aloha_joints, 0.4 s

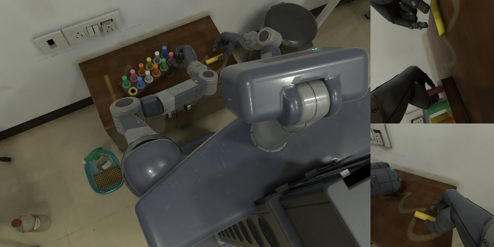R joints 30 11 -7 89 41 -75 -17, 491 -223 442, -2 50 -86, 100 4 0, 17, tips 15 24 125, 15 69 126, 7 43 74, -10 40 66, -21 39 60. L joints -4 48 -93 71 -17 -80 32, 533 -40 460, 61 61 -51, -71 71 0, 8, tips 15 -30 124, 16 -61 125, 6 -45 63, -10 -42 57, -22 -41 52. Torso joints 222. Base. Camera -32 219 1479, 28 -17 -95, -43 -90 4
[-0.072, 0.845, -1.629, 1.245, -0.296, -1.399, 0.551, 0.08, 0.015, -0.030, 0.124, 0.016, -0.061, 0.125, 0.006, -0.045, 0.063, -0.010, -0.042, 0.057, -0.022, -0.041, 0.052, 0.522, 0.190, -0.120, 1.553, 0.720, -1.315, -0.294, 0.17, 0.015, 0.024, 0.125, 0.015, 0.069, 0.126, 0.007, 0.043, 0.074, -0.010, 0.040, 0.066, -0.021, 0.039, 0.060, 0.222, 0.000, 0.000, 0.000]

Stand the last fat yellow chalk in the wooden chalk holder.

[-0.073, 0.847, -1.626, 1.248, -0.295, -1.402, 0.548, 0.15, 0.015, -0.027, 0.124, 0.015, -0.067, 0.125, 0.006, -0.044, 0.066, -0.010, -0.041, 0.060, -0.022, -0.040, 0.055, 0.522, 0.187, -0.120, 1.552, 0.721, -1.311, -0.296, 0.17, 0.015, 0.024, 0.125, 0.015, 0.069, 0.126, 0.007, 0.043, 0.074, -0.010, 0.040, 0.066, -0.021, 0.039, 0.059, 0.222, 0.000, 0.000, 0.000]
